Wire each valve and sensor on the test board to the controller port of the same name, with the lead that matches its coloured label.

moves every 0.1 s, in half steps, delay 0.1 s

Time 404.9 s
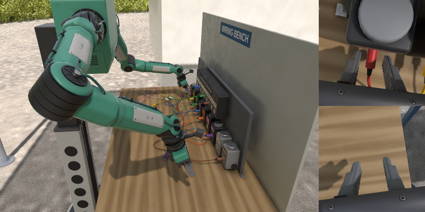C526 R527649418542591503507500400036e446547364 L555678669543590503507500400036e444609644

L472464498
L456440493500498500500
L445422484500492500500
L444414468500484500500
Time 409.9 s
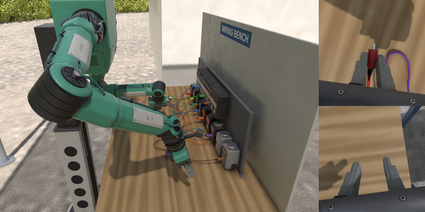C526 R527650418542591503507500400036e446547364 L493669578494591541599500516015e406627574

L551402517500552502500e527502484
L557408522502560500500e534504496
L563420524500564500500e539508521
L563432522500566500500e543506523
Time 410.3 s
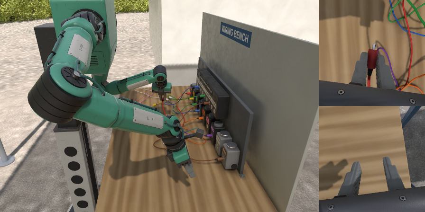C526 R527650417542591503507500400036e446547364 L505648582510591541597500476015e411628572

L565446524500568500500e544506537
L565456524500568500500e546508561
L563468524500568500500
L563478522500568500500
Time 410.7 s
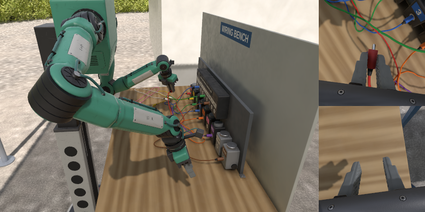C526 R527650418542591503507500400036e446547364 L519637587529591531573500432015e421630581

L563490522498566500500
L565496522498566500500
L567504520498560500500
L569510521500550500500
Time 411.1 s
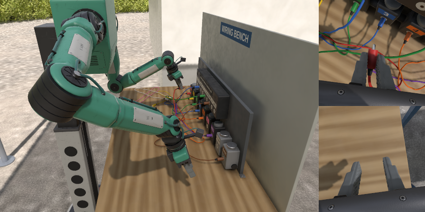C526 R527650418542591503507500400036e446547364 L534635591540591514531500405015e430629598

L567516516500536500500
L563518512500522500500
L556518508
L546516507498502498500
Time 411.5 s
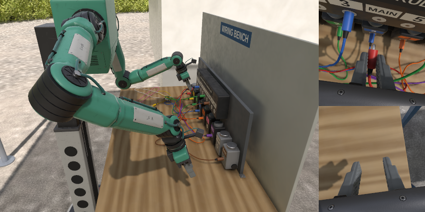C526 R527650418542591503507500400036e446547364 L549639594542591504508501400015e440626608

L524508504
L506500502500500500500
hold
hold
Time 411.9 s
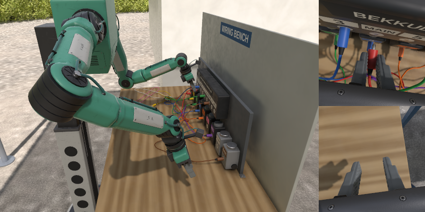C526 R527650418542591503507500400036e446547364 L554641594542591503508500400015e445625607

hold
hold
L496500504
hold
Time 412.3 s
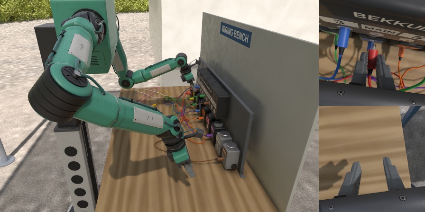C526 R527650418542591503507500400036e446547364 L554641594542591504508500400015e445625607

hold
hold
L508498503500502498500
L518498503500504496500
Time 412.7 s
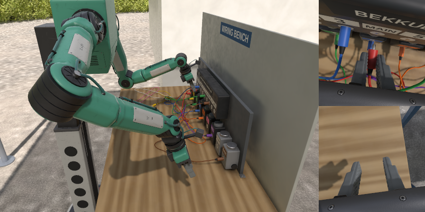C526 R527650418542591503507500400036e446547364 L553641594542591503508500400015e445625607

L520498503
L516498503
L514496501
L516496503
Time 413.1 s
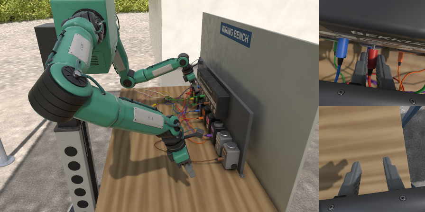C526 R527650418542591503507500400036e446547364 L558641594543590503506500400015e448624608

L526498504
L536498506
L534498506
hold
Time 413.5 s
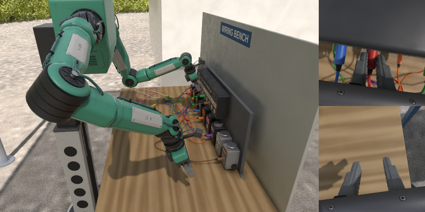C526 R526649418542591503507500400036e446547364 L560641594541591503506500400015e452623607

L522498507
L514498505
L504498504
L496498504
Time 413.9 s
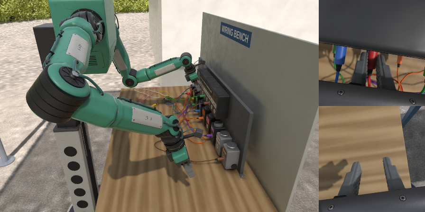C526 R526649418542591503507500400036e446547364 L560641594541591503506500400015e452623607

L494498504
hold
hold
L496498502500498500522
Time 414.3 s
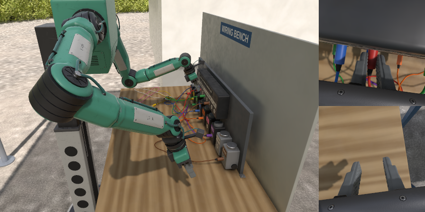C526 R527650417542591503507500400036e446547364 L560641594543590503506500400015e450624607

hold
hold
hold
L490488501
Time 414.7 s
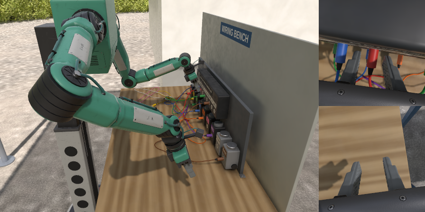C526 R527650418542591503507500400036e446547364 L559641595543590503507500400037e450624607

L474466500
L452452505500506498500
L429448513500514496500
L418468531498526496500
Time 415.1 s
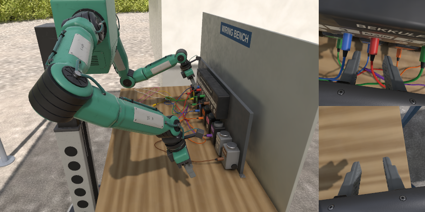C526 R527650417542591503507500400036e446547364 L552633595544590502504500400037e447624609

L417500547498540494500
L420526555498548494500
L420534557499550492500
L420534557497550492500
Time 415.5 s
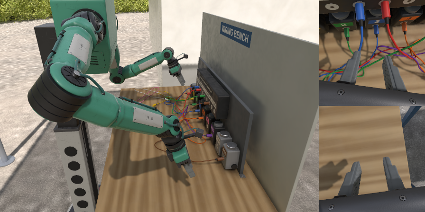C526 R526649418542591503507500400036e446547364 L535634604547588488474500403037e428623623

L422534557495550492500
L422536559494550494500
L420536557494550494500e422442561
L420536557494552494500e432442552
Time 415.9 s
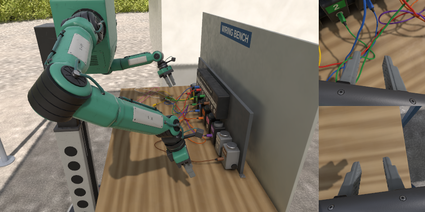C526 R526649418542591503507500400036e446547364 L518642617543584468440500420037e405612641

L418536557494552494500e445444546
L418534559492552493500e459448541
L420534557492552495500e474458534
L418536557492554495500e486464529
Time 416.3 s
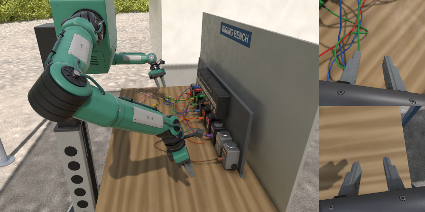C526 R527650418542591503507500400036e446547364 L501650629531580449414501449037e392599651

L418536557490554497500
L416536561490554497500
L414536560492554497500
L416538559492554499500
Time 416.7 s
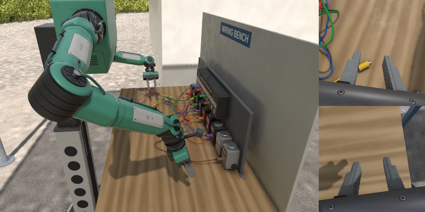C526 R527649418542591503507500400036e446547364 L483658642509576436401501486037e390592657

L416542559492556501500
L424550553492550501500
L437560546494542502500
L456562531498528502500
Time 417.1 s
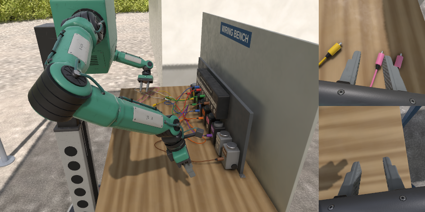C526 R527649418542591503507500400036e446547364 L466669654484571432403501524037e396588663

L477556515500514500500
L492538503
L498516498
hold
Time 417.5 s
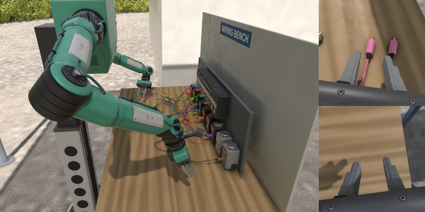C526 R527649418542591503507500400036e446547364 L462679657477571433406501533037e402592661

hold
hold
hold
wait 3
L497516482500506502494
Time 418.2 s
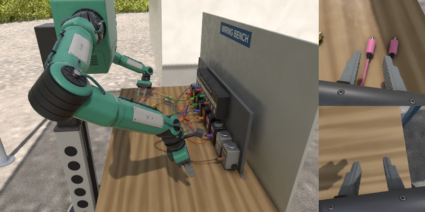C526 R527649418542591503507500400036e446547364 L462679657477571434406501533037e402592661

L496532466500510502500
L494532464
L492526471500504500500
L491522477
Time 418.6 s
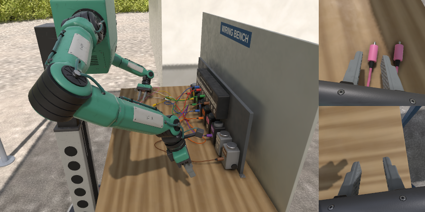C526 R527650418542591503507500400036e446547364 L461685651473571435407500538031e403596659

L491520481500502500470
L495510490
hold
hold
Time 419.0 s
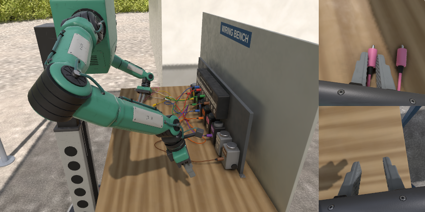C526 R527649418542591503507500400036e446547364 L460688648472571435408500539014e403597657

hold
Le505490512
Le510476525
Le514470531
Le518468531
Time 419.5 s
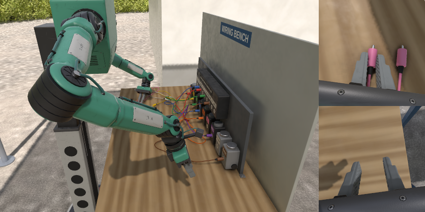C526 R526650418542591503507500400036e446547364 L460688648472571435408500539014e404595660

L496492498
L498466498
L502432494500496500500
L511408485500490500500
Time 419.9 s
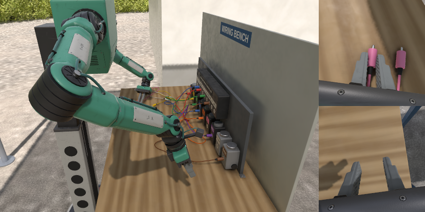C526 R527650418542591503507500400036e446547364 L460685648472571435408500539014e405588665

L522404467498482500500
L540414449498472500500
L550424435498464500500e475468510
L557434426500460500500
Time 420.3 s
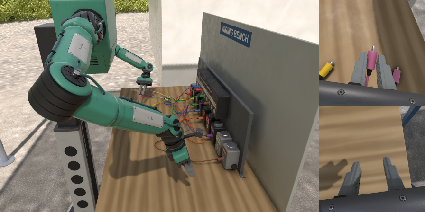C526 R526649418542591503507500400036e446547364 L466666641481571432404499526015e398577671

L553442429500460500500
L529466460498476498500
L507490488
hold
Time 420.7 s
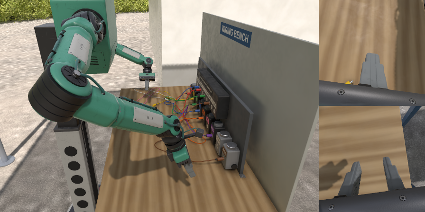C526 R527650418542591503507500400036e446547364 L476654628499571430400500502000e394573671

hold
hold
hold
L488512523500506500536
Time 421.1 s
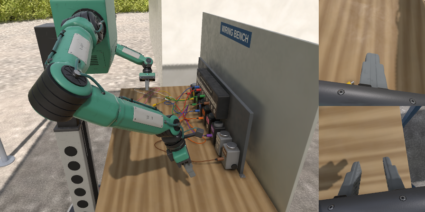C526 R527649418542591503507500400036e446547364 L476654628499571429400500501000e394574671

L481528549500512500500
L475544569500518500500
L471556576500520500500
L471566568500520500500
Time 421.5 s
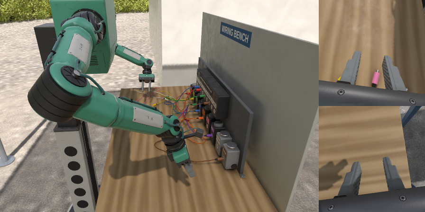C526 R526649418542591503507500400036e446547364 L473660637493570429400500510036e396576671

L478570553500516500500
L486564531502508500500
L493550512
L498526502502502500500
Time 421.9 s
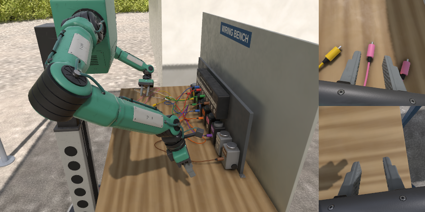C526 R527649418542591503507500400036e446547364 L468675649485570430402500520036e402584668

L498508498
L498500500
hold
L498500498
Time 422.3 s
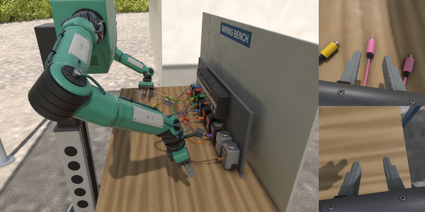C526 R527649418542591503507500400036e446547364 L468679649485570431402500521036e404586667

L495516484
L492532467500500498500
L492534465
L494528470
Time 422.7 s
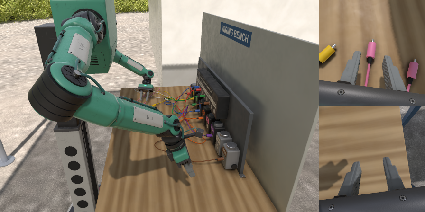C526 R527649418542591503507500400036e446547364 L467683644485571431402500521036e403589665

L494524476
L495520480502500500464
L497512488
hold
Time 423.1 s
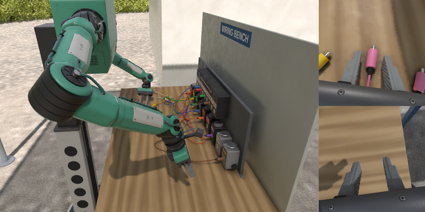C526 R527649418542591503507500400036e446547364 L467688639485571431402500521024e403592662

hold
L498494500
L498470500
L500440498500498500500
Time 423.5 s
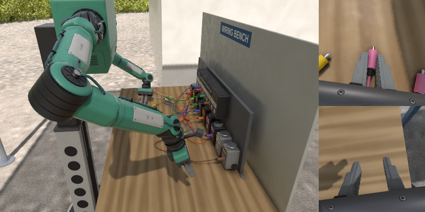C526 R527650418542591503507500400036e446547364 L467687639485571431402500521014e403592662

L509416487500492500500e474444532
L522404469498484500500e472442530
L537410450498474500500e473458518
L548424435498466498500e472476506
